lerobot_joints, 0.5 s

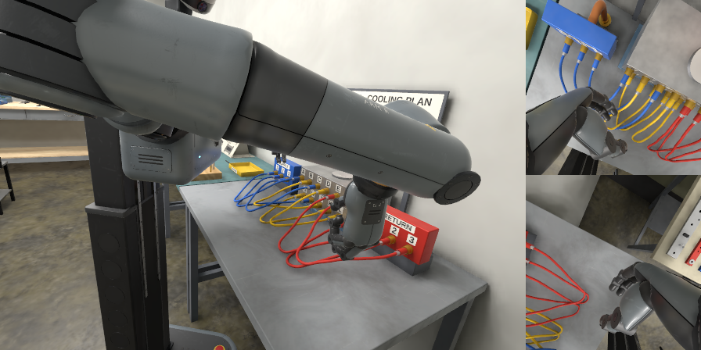R joints 77 93 -86 104 -56 75 -94, 452 -203 1056, -34 80 -50, 19 -46 -87, 47, tips 17 15 123, 26 78 125, 6 79 124, -13 41 67. L joints 81 143 -106 124 -55 69 -96, 318 363 1053, 18 -85 -50, 9 -49 87, 48, tips 17 -15 124, 26 -79 125, 6 -79 124, -13 -40 66. Torso joints 685. Base. Camera 346 -657 1279, -10 95 -30, 99 13 8
{"right_j1.pos": 77.5, "right_j2.pos": 92.5, "right_j3.pos": -86.4, "right_j4.pos": 103.6, "right_j5.pos": -55.6, "right_j6.pos": 75.2, "right_j7.pos": -94.1, "right_grip.pos": 49, "right_thumb_x.pos": 16.7, "right_thumb_y.pos": 15.0, "right_thumb_z.pos": 123.3, "right_index_x.pos": 26.4, "right_index_y.pos": 78.5, "right_index_z.pos": 124.7, "right_middle_x.pos": 5.6, "right_middle_y.pos": 79.0, "right_middle_z.pos": 124.3, "right_ring_x.pos": -13.1, "right_ring_y.pos": 40.6, "right_ring_z.pos": 66.7, "left_j1.pos": 81.0, "left_j2.pos": 142.7, "left_j3.pos": -106.0, "left_j4.pos": 123.5, "left_j5.pos": -55.4, "left_j6.pos": 68.8, "left_j7.pos": -95.6, "left_grip.pos": 50, "left_thumb_x.pos": 16.8, "left_thumb_y.pos": -14.5, "left_thumb_z.pos": 123.7, "left_index_x.pos": 26.5, "left_index_y.pos": -79.0, "left_index_z.pos": 124.7, "left_middle_x.pos": 5.6, "left_middle_y.pos": -79.2, "left_middle_z.pos": 124.5, "left_ring_x.pos": -13.1, "left_ring_y.pos": -39.9, "left_ring_z.pos": 66.4, "t1.pos": 685.5, "forward.pos": 0.0, "left.pos": 0.0, "turn_left.pos": 0.0}

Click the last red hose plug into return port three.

{"done": true}
